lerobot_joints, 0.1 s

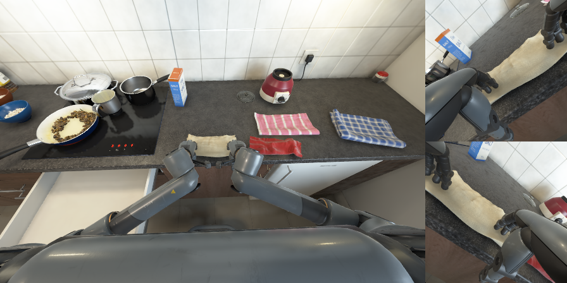R joints 7 43 -55 129 -7 -79 69, 433 -100 915, 4 1 -100, 100 -1 4, 84, tips 16 -4 123, 28 98 125, 6 97 124, -17 97 121. L joints 3 32 -52 125 -13 -80 60, 439 77 914, 6 0 -100, -100 1 -6, 85, tips 17 4 123, 28 -97 125, 6 -98 124, -17 -97 121. Torso joints 746. Base. Head -2 55. Camera 123 -2 1490, 57 -2 -82, -3 -100 0
{"right_j1.pos": 7.2, "right_j2.pos": 42.9, "right_j3.pos": -54.9, "right_j4.pos": 129.3, "right_j5.pos": -7.0, "right_j6.pos": -79.1, "right_j7.pos": 68.9, "right_grip.pos": 88, "right_thumb_x.pos": 16.2, "right_thumb_y.pos": -3.7, "right_thumb_z.pos": 123.2, "right_index_x.pos": 28.2, "right_index_y.pos": 97.6, "right_index_z.pos": 124.7, "right_middle_x.pos": 5.6, "right_middle_y.pos": 96.8, "right_middle_z.pos": 124.3, "right_ring_x.pos": -17.1, "right_ring_y.pos": 97.1, "right_ring_z.pos": 121.3, "left_j1.pos": 3.4, "left_j2.pos": 32.0, "left_j3.pos": -51.8, "left_j4.pos": 125.4, "left_j5.pos": -12.6, "left_j6.pos": -79.9, "left_j7.pos": 60.4, "left_grip.pos": 89, "left_thumb_x.pos": 16.6, "left_thumb_y.pos": 4.2, "left_thumb_z.pos": 123.4, "left_index_x.pos": 28.2, "left_index_y.pos": -97.5, "left_index_z.pos": 124.7, "left_middle_x.pos": 5.6, "left_middle_y.pos": -97.8, "left_middle_z.pos": 124.4, "left_ring_x.pos": -17.1, "left_ring_y.pos": -97.0, "left_ring_z.pos": 121.2, "t1.pos": 746.1, "forward.pos": 0.0, "left.pos": 0.0, "turn_left.pos": 0.0, "pan.pos": -1.9, "tilt.pos": 55.1}

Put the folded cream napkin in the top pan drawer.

{"right_j1.pos": 2.4, "right_j2.pos": 44.2, "right_j3.pos": -58.2, "right_j4.pos": 128.3, "right_j5.pos": -20.3, "right_j6.pos": -73.2, "right_j7.pos": 73.9, "right_grip.pos": 85, "right_thumb_x.pos": 17.2, "right_thumb_y.pos": -2.7, "right_thumb_z.pos": 123.2, "right_index_x.pos": 28.2, "right_index_y.pos": 95.6, "right_index_z.pos": 124.7, "right_middle_x.pos": 5.6, "right_middle_y.pos": 92.7, "right_middle_z.pos": 125.3, "right_ring_x.pos": -17.1, "right_ring_y.pos": 96.2, "right_ring_z.pos": 121.3, "left_j1.pos": -1.5, "left_j2.pos": 34.3, "left_j3.pos": -55.0, "left_j4.pos": 124.8, "left_j5.pos": -24.4, "left_j6.pos": -72.3, "left_j7.pos": 66.0, "left_grip.pos": 87, "left_thumb_x.pos": 17.0, "left_thumb_y.pos": 3.3, "left_thumb_z.pos": 123.5, "left_index_x.pos": 28.0, "left_index_y.pos": -97.4, "left_index_z.pos": 124.7, "left_middle_x.pos": 5.6, "left_middle_y.pos": -96.1, "left_middle_z.pos": 125.2, "left_ring_x.pos": -16.8, "left_ring_y.pos": -96.4, "left_ring_z.pos": 121.2, "t1.pos": 745.9, "forward.pos": 0.0, "left.pos": 0.0, "turn_left.pos": 0.0, "pan.pos": -1.9, "tilt.pos": 55.1}
